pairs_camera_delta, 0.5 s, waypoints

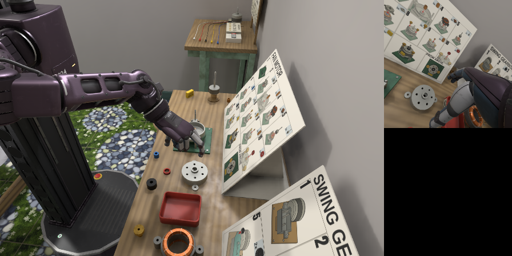R -21 52 649, 7 76 65, 92 20 -34, 81, tips 13 -10 103, 20 89 104, 6 89 105, -8 34 55, -18 32 50. Base. Camera 578, 0 -78 -63

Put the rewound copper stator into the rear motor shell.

position x=+0 y=+0 z=+0 rotation rx=+0.0 ry=+0.0 rz=+0.1 grip=-1 thumb thumb_x=+0 thumb_y=+1 thumb_z=+0 index index_x=+0 index_y=-1 index_z=+0 middle middle_x=+0 middle_y=+0 middle_z=+0 ring ring_x=+0 ring_y=+0 ring_z=+0 little little_x=+0 little_y=+0 little_z=-1 | base forward=-1 left=+68 turn_left=-13.2
